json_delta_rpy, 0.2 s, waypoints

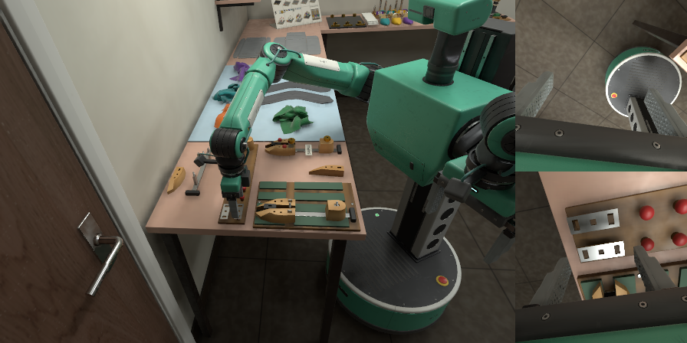R 691 -17 874, 0 1 -100, -46 -89 -1, 76. L 398 399 1058, 0 0 -100, 0 -100 0, 110. Base. Camera 828 599 1492, -25 -74 -63, -93 37 -7

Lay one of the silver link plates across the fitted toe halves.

{"right": {"position": {"x": -1.0, "y": 1.2, "z": -7.0}, "rotation": {"roll": -0.6, "pitch": 0.1, "yaw": 0.0}}, "left": {"position": {"x": 0.3, "y": -0.1, "z": -0.1}, "rotation": {"roll": 0.1, "pitch": 0.0, "yaw": 0.0}}, "base": {"forward": 0.2, "left": -0.1, "turn_left": 0.0}}
